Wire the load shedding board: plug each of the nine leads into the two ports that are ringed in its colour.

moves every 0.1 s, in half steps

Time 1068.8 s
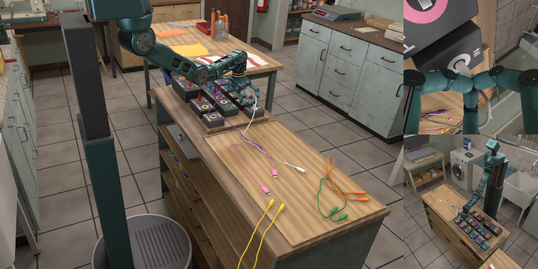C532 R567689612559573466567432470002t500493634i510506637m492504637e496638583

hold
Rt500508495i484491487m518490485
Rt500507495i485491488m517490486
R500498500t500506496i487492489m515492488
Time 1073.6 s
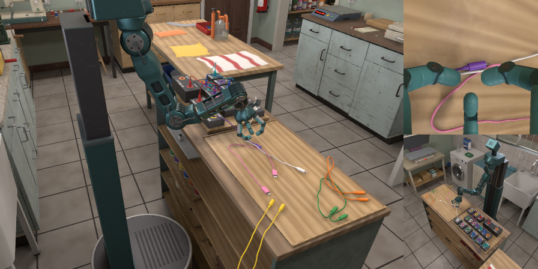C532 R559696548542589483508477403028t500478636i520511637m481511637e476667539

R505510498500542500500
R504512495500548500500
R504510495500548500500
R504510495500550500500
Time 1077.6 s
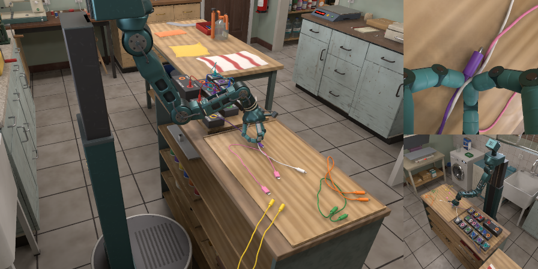C532 R561701543511589456427477436004t500483637i510505635m497501636e480665545

R500466500
R500478500
hold
hold
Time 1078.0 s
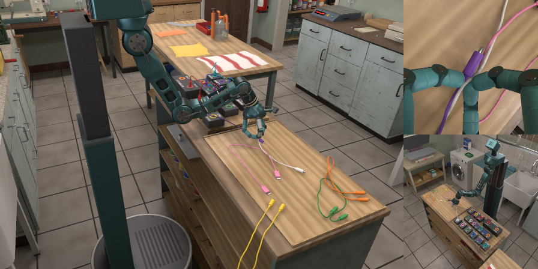C532 R561697543511589456427477436004t500483637i509505635m497501636e481664545

hold
R503502503500474500500
R505506504500446500500
R506508502500436500500
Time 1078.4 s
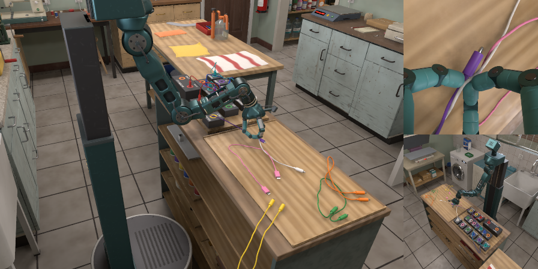C532 R562697544519589459441477423004t500483637i509505635m497501636e480665544

R507506503500436500500
R509506504500438500500
R507508503502438501500
R507508503502438501500
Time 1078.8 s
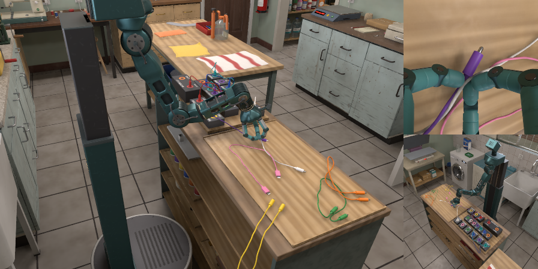C532 R564699545536589473483477404004t500483637i509505635m498501636e479666540

R507508503500442500500
R506516500500464500500
R504526500500486500500
R500530500
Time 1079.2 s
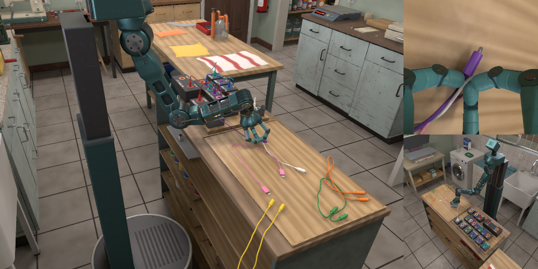C532 R566702546542589484511478403004t500483637i509505635m497501636e480665538

R499526502t500506497m505497496
R500516500t500503498i500500499m500500498
Rt500498499i506503501m490506500
Rt500494501i510506502m484509501
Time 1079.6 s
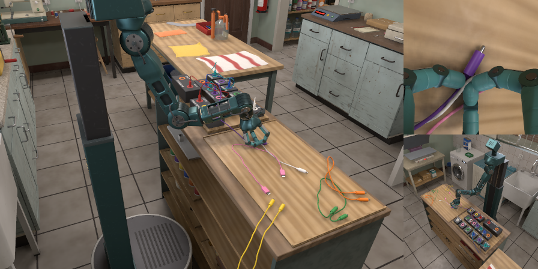C532 R565706546542589484511477403005t500483636i510506634m496502635e479666538

Rt500494500i510506502m483510501
R500500500t500495501i509505502
Rt500498500i504502500m491505501
Ri501500500m493504501
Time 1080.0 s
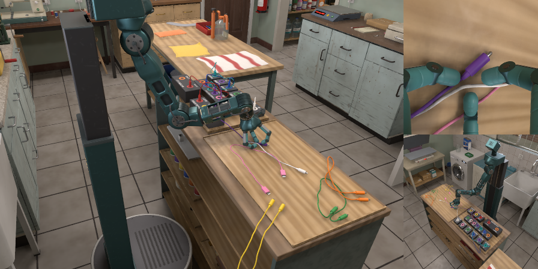C532 R565706546542589484511477403029t500477637i520512637m482511635e479666538

R498498499t500501500
R496482500m496502502
R492466503
R484462507m502499501
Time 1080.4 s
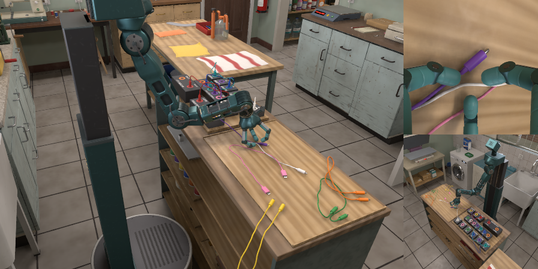C532 R564702546542589484511477403031t500478637i520511636m477513637e479666538

R477466510m504498500
R482480508m504498499
hold
hold
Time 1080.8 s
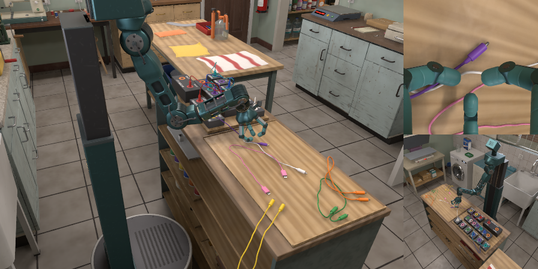C532 R561698548542589484511477403029t500478637i520511636m480511637e477666538

hold
hold
R513504499500482500500
R528510500500464500500
